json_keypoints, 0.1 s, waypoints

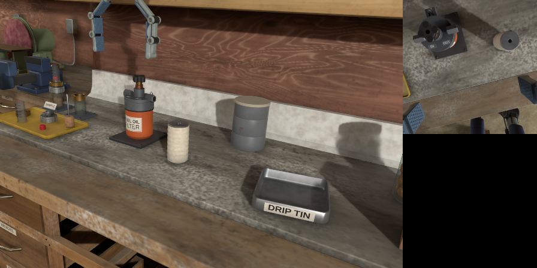R 481 257 244, -1 -1 -100, 44 -90 0, 138. Base. Camera 197 -452 342, 55 76 -35, 82 -57 6
{"arm": {"points": [481.3, 257.6, 364.3, 445.9, 327.7, 243.9, 515.3, 185.8, 244.6]}, "base": [0.0, 0.0, 0.000]}

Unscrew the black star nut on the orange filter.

{"arm": {"points": [508.3, 309.1, 370.9, 461.1, 372.1, 250.7, 556.0, 245.8, 251.1]}, "base": [0.0, -0.2, 0.000]}
